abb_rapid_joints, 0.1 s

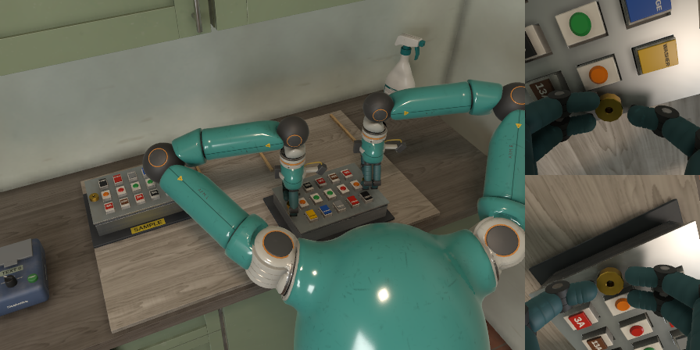R joints 149 55 -92 113 -58 81 86, 397 -36 993, 1 1 -100, -100 3 -1, 24, tips 0 -22 129, 12 18 130, -12 20 131. L joints 125 80 -59 137 -58 97 -90, 319 172 992, 1 0 -100, -100 0 -1, 24, tips 0 21 130, 12 -19 130, -12 -22 132. Torso joints 368. Base. Camera -562 257 1880, 75 -1 -66, -4 -100 -3
T_ROB_R: MoveAbsJ [149.0,55.1,-91.6,112.8,-58.3,81.0,86.2], vmax, fine, tool0;
T_ROB_R: g_MoveTo 23.7;
T_ROB_R: Set_thumb [0.0,-21.6,128.8];
T_ROB_R: Set_index [11.5,18.4,130.2];
T_ROB_R: Set_middle [-11.5,20.0,131.1];
T_ROB_L: MoveAbsJ [125.1,80.4,-58.8,137.4,-57.7,96.8,-90.1], vmax, fine, tool0;
T_ROB_L: g_MoveTo 24.4;
T_ROB_L: Set_thumb [0.0,21.4,129.5];
T_ROB_L: Set_index [11.5,-18.6,129.7];
T_ROB_L: Set_middle [-11.5,-21.6,131.8];
Set_torso [367.9];
Set_base [0.0,0.0,0.0];

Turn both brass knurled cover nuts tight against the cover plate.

T_ROB_R: MoveAbsJ [145.9,54.9,-87.4,112.6,-60.1,84.0,58.4], vmax, fine, tool0;
T_ROB_R: g_MoveTo 24.6;
T_ROB_R: Set_thumb [0.0,-21.4,130.0];
T_ROB_R: Set_index [11.5,19.7,130.2];
T_ROB_R: Set_middle [-11.5,19.7,131.1];
T_ROB_L: MoveAbsJ [129.7,82.2,-64.0,137.9,-57.2,94.3,-61.2], vmax, fine, tool0;
T_ROB_L: g_MoveTo 24.6;
T_ROB_L: Set_thumb [0.0,20.9,129.5];
T_ROB_L: Set_index [11.5,-19.3,129.1];
T_ROB_L: Set_middle [-11.5,-21.3,131.9];
Set_torso [366.9];
Set_base [0.0,-0.1,0.0];
